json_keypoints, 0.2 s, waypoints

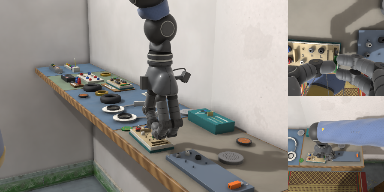R 560 111 42, 0 0 -100, 35 -94 0, 0, tips 0 -12 159, 15 10 160, -15 10 160. Camera 473 -696 361, 6 96 -26, 100 -6 0
{"arm": {"points": [560.1, 111.3, 162.4, 556.7, 120.3, 42.4, 563.6, 101.5, 42.4], "thumb": [0.0, -12.2, 158.6], "index": [15.2, 10.3, 160.1], "middle": [-15.2, 10.4, 159.8]}}

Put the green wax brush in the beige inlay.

{"arm": {"points": [560.3, 111.8, 153.7, 556.7, 121.6, 33.7, 563.7, 102.8, 33.6], "thumb": [0.0, -7.2, 155.6], "index": [15.2, 6.7, 158.3], "middle": [-15.2, 7.2, 158.3]}}
